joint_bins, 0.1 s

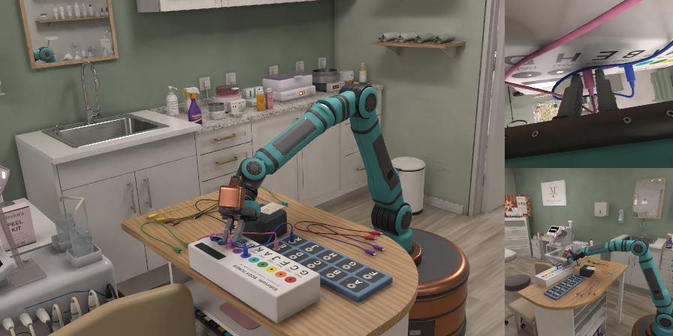R joints 2 20 88 48 29 -60, 1012 54 94, 73 34 -59, -42 91 0, 19. Base. Camera 1858 1048 740, -65 -69 -32, -71 70 -6

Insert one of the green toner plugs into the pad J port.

128 128 128 128 128 128 62 128 128 128
